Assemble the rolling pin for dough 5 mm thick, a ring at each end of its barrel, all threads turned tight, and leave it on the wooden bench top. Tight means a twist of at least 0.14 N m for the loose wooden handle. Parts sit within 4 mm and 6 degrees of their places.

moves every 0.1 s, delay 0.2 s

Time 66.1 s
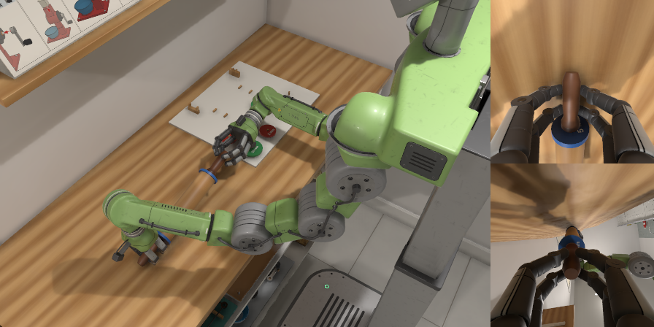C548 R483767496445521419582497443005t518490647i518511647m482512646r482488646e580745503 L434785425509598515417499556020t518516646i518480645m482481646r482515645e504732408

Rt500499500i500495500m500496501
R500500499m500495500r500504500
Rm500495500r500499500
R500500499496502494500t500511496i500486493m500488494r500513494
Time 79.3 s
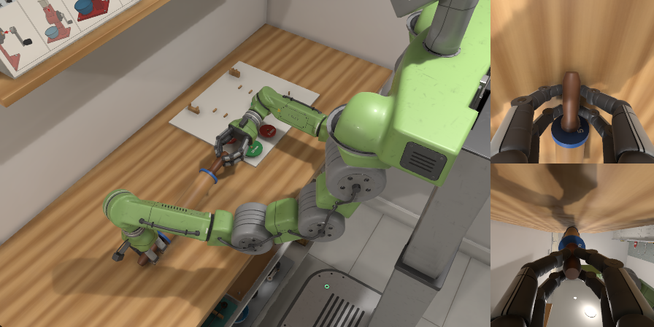C548 R482767496445521419584515447001t518492647i518509647m482510647r482491647e580746503 L434785425509598515417499556020t518516646i518480645m482481646r482515645e504732408

Rt500510495i500485493m500485493r500515493
R500500499495501494500t500519490i500473484m500474485r500527485
R500500499488504483500t500525486i500466478m500467479r500534478
R500499500481507471500
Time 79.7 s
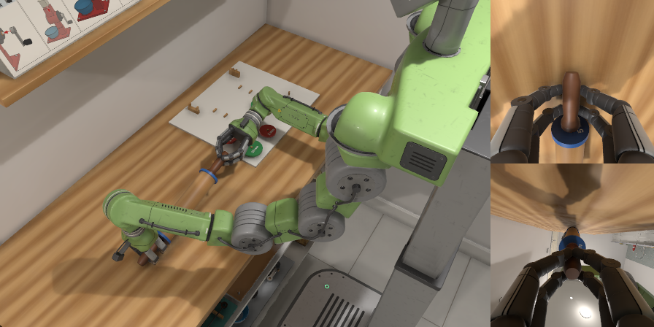C548 R482767496445521419584511446000t519495646i518506647m482506646r482494646e580746503 L434785425509598516417499556020t518516646i518480645m482481646r482515645e504732408

R500499500475510462500
R500500500471512458500t499520489i500470481m500472483r500528482
R500500500469512456500t499522487i500467478m500469480r500531479
R500500500469512455500
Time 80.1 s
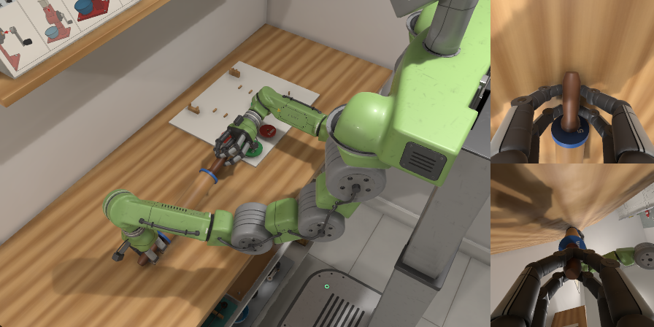C548 R482767496445522419565450442000t519496646i518506646m482505646r482495646e580745503 L434785425509598515417499556020t518516646i518480645m482481646r482515645e504732408

R500499500470512455500
R500499499470511455500
R500500499469511456500
R500500500469512456500
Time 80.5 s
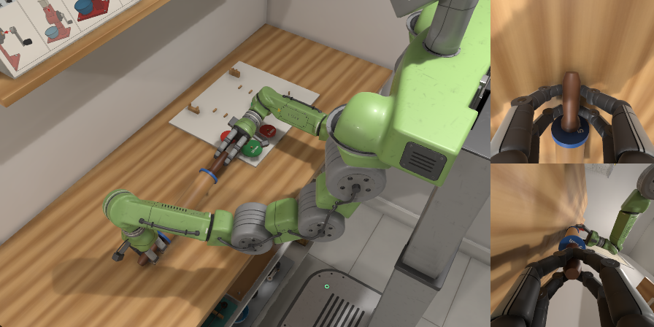C548 R482767495445522419503404472000t519496646i518506646m482505646r482495646e580743503 L434785425509598515417499556020t518516646i518480645m482481646r482515645e504732408

R500500500470512455500
R500500499470512455500
R500499499470512455500
R500499500469512455500
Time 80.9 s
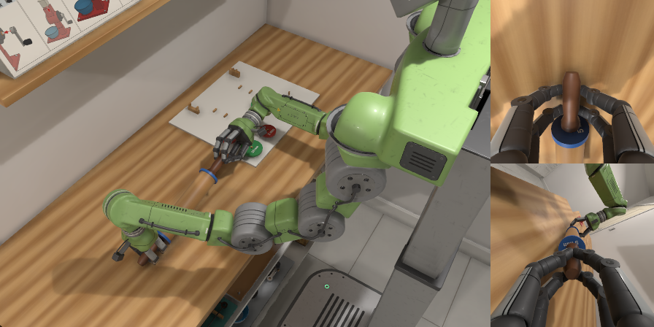C548 R482767495445522419440422520000t519496646i518506646m482505646r482495646e580741503 L434785425509598515417499556020t518516646i518480645m482481646r482515645e504732408

R500500500469512456500
R500500500470512456500
R500499500470512455500
R500499499469512455500
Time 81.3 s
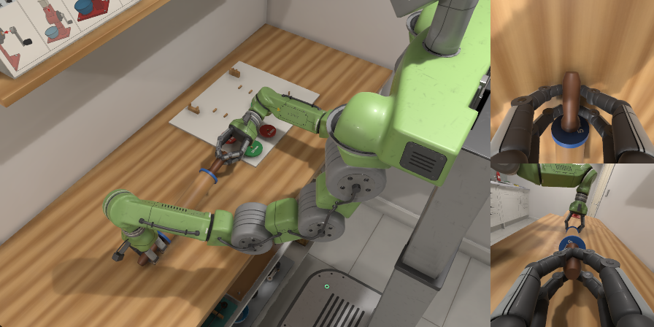C548 R482767495445521419416492554000t519496646i518506646m482505646r482495646e579739504 L434785425509598515417499556020t518516646i518480645m482481646r482515645e504732408

R500500500469512455500
R500500500470512456500
R500500499470512456500
R501499499470512455500
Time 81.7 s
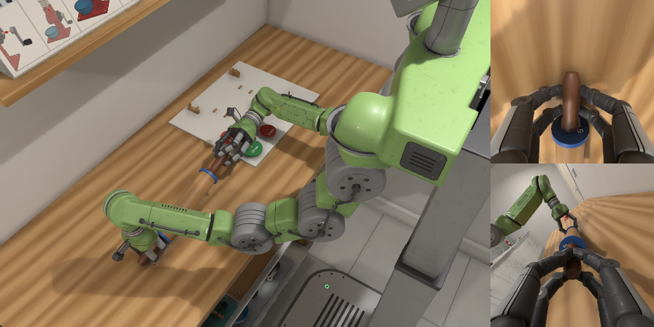C548 R482767495445521419449568553000t519496646i518506646m482505646r482495646e579736504 L434785425509598515417499556020t518516646i518480645m482481646r482515645e504732408

R500499500470511455500e496486503 Le501503500
R500500500470512456500
R500500500470512456500
R501500499472511459500 L504508499
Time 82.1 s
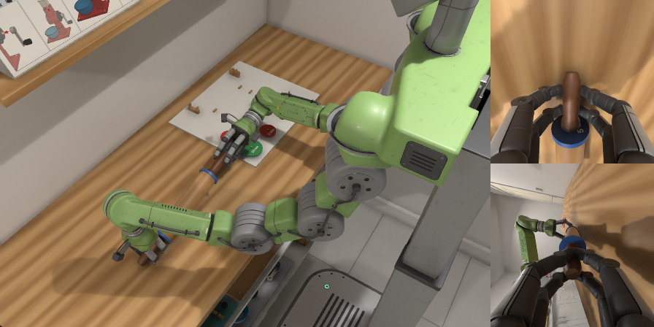C548 R482767495445522419514598516000t519496646i518506646m482505646r482495646e578731505 L434785425509598516417499556020t518516646i518480645m482481646r482515645e504732408

R500499500477509467500
R500500500485506478500t499519488i500471481m500473483r500528482
R500500500494502490500t499506495i500487491m500488492r500512492
R501500499499500498500t499490500i500506499m500507500r500493499
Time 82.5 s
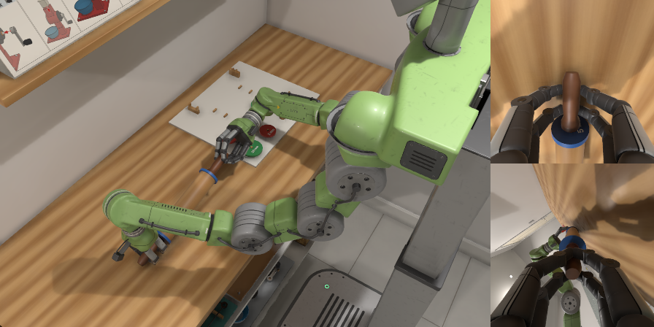C548 R482767495445521419559578480000t519496646i518506646m482505646r482495646e577727505 L434785425509598515417499556020t518516646i518480645m482481646r482515645e504732408

R500500499501499502500t499485501i500513501m500514501r500486501
R500499500505498507500m500513502
R501499500511496516500t500491501i500512502m500511502r500488502
R501500500518493527500t500497500i500505500m500504500r500495500
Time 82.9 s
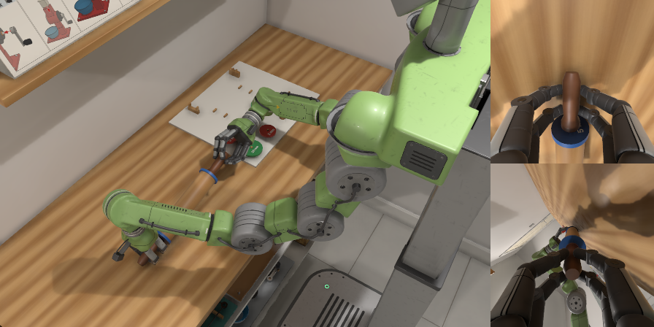C548 R482767495445522419557580482016t518483646i518515646m482515646r482485646e576727505 L434785425509598515417499556020t518516646i518480645m482481646r482515645e504732408

R500500500525490537500i500502500m500501500r500498500
R499500499529489542500t500501500
R500500499530489544500
R500500499531488545500
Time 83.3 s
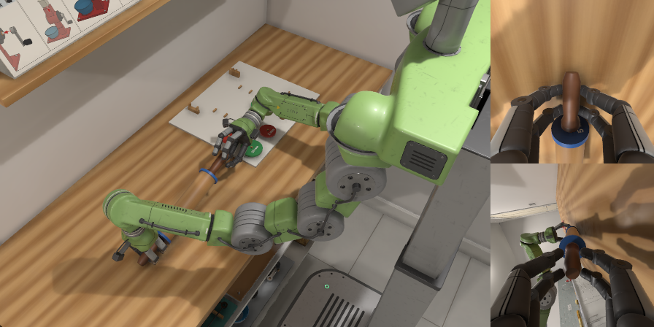C548 R482767495445522419510598519024t518480646i518520647m482519646r482480647e578731505 L434785425509598516417499556020t518516646i518480645m482481646r482515645e504732408

R500500500531488545500
R500500500530488544500
R500499500530488544500
R500499499530488545500
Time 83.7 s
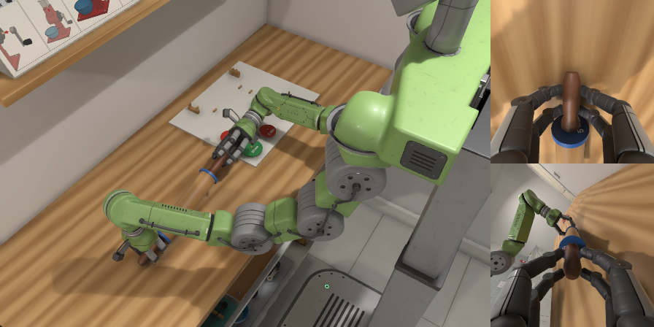C548 R482767495445522419445563554023t518481647i518520647m482519647r482480647e579735504 L434785425509598516417499556020t518516646i518480645m482481646r482515645e504732408

R500500499530488545500
R500500499530488544500
R500500500531488544500
R500500500530488544500
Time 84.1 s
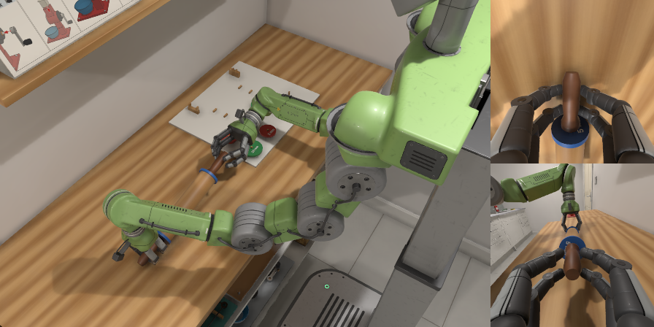C548 R482767495445521419416487553023t518481647i518520647m482519647r482480647e579738504 L434785425509598516417499556020t518516646i518480645m482481646r482515645e504732408

R500500500530488545500
R500500499530489545500
R501500499531489545500
R500500499531488544500
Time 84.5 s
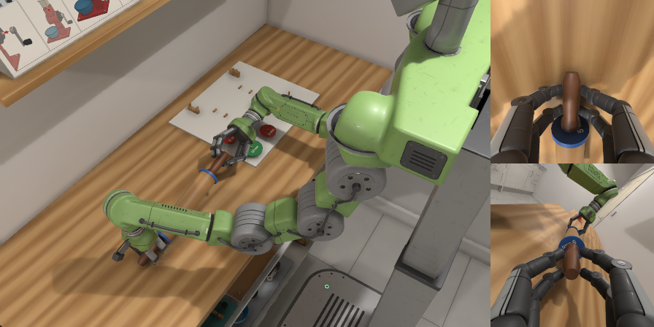C548 R482767495445521419444419517023t518481647i518520647m482519647r482480647e580741503 L434785425509598516417499556020t518516646i518480645m482481646r482515645e504732408

R500500500530488544500
R500500500530488544500
R500500500531488545500
R500500499531488545500t500505500i500495500m500495500r500505500
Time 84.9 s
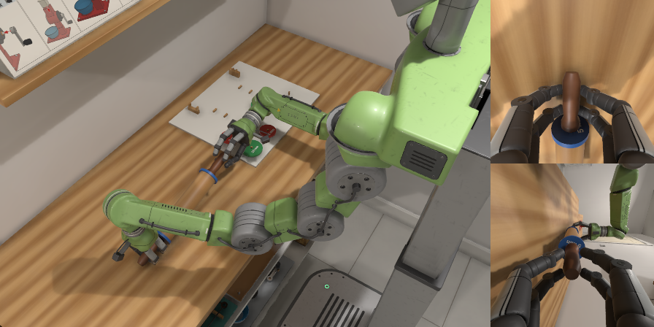C548 R482767496445521419508405470023t518481647i518520647m482519647r482480647e580743503 L434785425509598516417499556020t518516646i518480645m482481646r482515645e504732408

R500500499531488545500
R500499499530488544500t500505500i500494500m500495500r500505500
R500500499530488544500t500505500i500494500m500495500r500505500
R500500500528490540500t500505500i500494500m500495500r500505500
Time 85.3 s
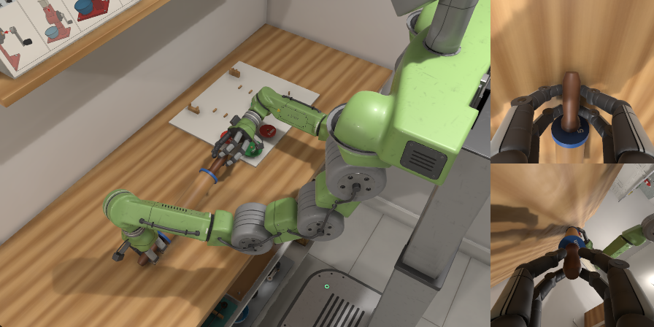C548 R482767495446521419568454442014t518486647i518515647m482515647r482485647e580744503 L434785425509598516417499556020t518516646i518480645m482481646r482515645e504732408

R500500500523492534500t500505500i500494500m500495500r500505500
R500499500515494523500t500505500i500494500m500495500r500505500
R500500499507497510500t501500500i500494500m500495500r500505500
Rt500499500m500495500r500505500
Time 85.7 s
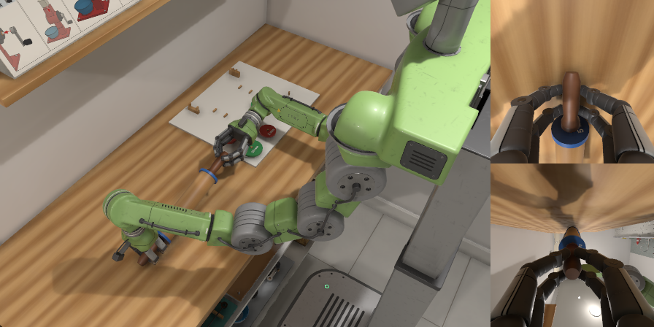C548 R482767495445521419584513447002t518492647i518509647m482510647r482490647e580745503 L434785425509598516417499556020t518516646i518480645m482481646r482515645e504732408

Rt500505498i500493496m500494497r500506497
Rt500513495i500483491m500485492r500516492
R500499500496502494500t500516493i500479488m500480489r500521489
R500499500488505483500t500513494i500482490m500484491r500517491
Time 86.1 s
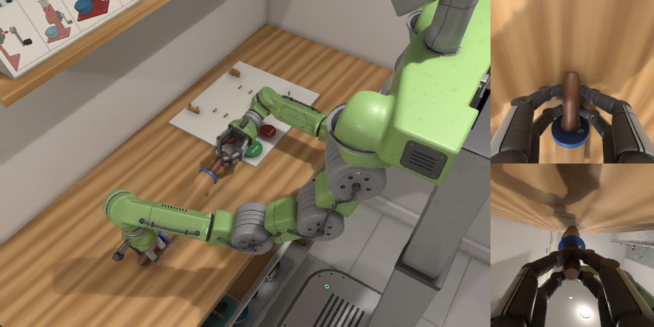C548 R482767495445522419584515447000t519493646i518506646m482506646r482493646e580745503 L434785425509598516417499556020t518516646i518480645m482481646r482515645e504732408

R501500500480508471500t499511495i500484492m500486493r500515493
R501500500474510462500t499510496i500485493m500487494r500513494
R500499500471511458500t499509496i500486493m500488494r500512494
R500500500470511456500t499510495i500485492m500486493r500513493
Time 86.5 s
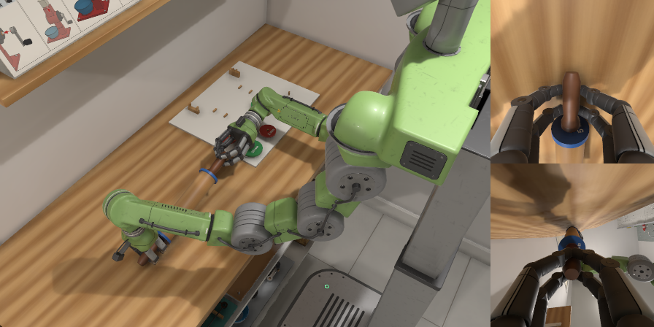C548 R482767495445522419574467441000t519494646i518505646m482506646r482494646e580745503 L434785425509598516417499556020t518516646i518480645m482482646r482515645e504732408

R500500500470512455500t499511495i500483492m500485493r500515493
R500500500470512455500t500512494i500482491m500484492r500516492
R501500500469512455500
R501500499469512455500t500510496i500485493m500486494r500513494
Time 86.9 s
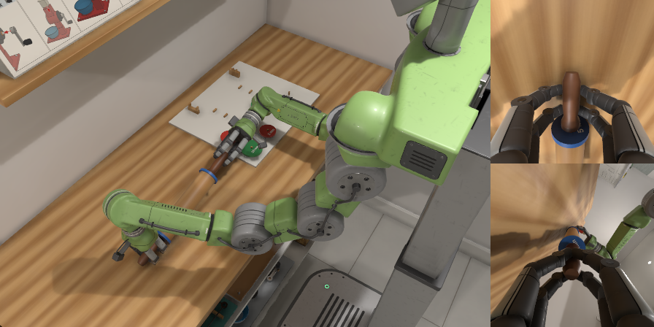C548 R482767495445522419521410461000t519494646i518505646m482506646r482495646e580743503 L434785425509598516417499556020t518516646i518480645m482482646r482515645e504732408

R500500500469512456500t499511495i500484492m500485493r500514493
R500500500469512456500t499510495i500486493m500487494r500512494
R500500500469512455500t499509496i500488494m500489495r500510495
R500500499470512455500
